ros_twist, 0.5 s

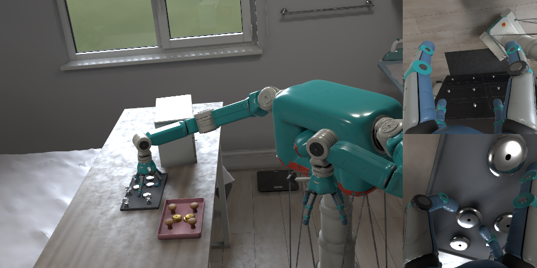R 487 -635 7, -1 1 -100, 52 -85 -1, 47, tips 0 -31 111, 94 0 111, 0 29 110, -96 0 109. L 375 254 248, 0 2 -100, 0 -100 -2, 126, tips 0 73 123, 73 0 123, 0 -73 123, -73 0 123. Base. Camera 1284 1073 1065, -49 -77 -41, -81 58 -11

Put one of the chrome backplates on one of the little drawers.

right_twist: {linear: {x: 0.000, y: 0.000, z: 0.000}, angular: {x: 0.00, y: 0.00, z: 0.00}}
right_gripper: {position: 0.017}
right_thumb: {thumb_x: 0.000, thumb_y: 0.024, thumb_z: -0.003}
right_index: {index_x: -0.002, index_y: 0.000, index_z: 0.002}
right_middle: {middle_x: 0.000, middle_y: -0.025, middle_z: -0.004}
right_ring: {ring_x: 0.000, ring_y: 0.000, ring_z: 0.000}
left_twist: {linear: {x: 0.000, y: 0.000, z: 0.000}, angular: {x: 0.00, y: 0.00, z: 0.00}}
left_gripper: {position: 0.126}
left_thumb: {thumb_x: 0.000, thumb_y: 0.000, thumb_z: 0.000}
left_index: {index_x: 0.000, index_y: 0.000, index_z: 0.000}
left_middle: {middle_x: 0.000, middle_y: 0.000, middle_z: 0.000}
left_ring: {ring_x: 0.000, ring_y: 0.000, ring_z: 0.000}
cmd_vel: {linear: {x: 0.000, y: 0.000}, angular: {z: 0.000}}
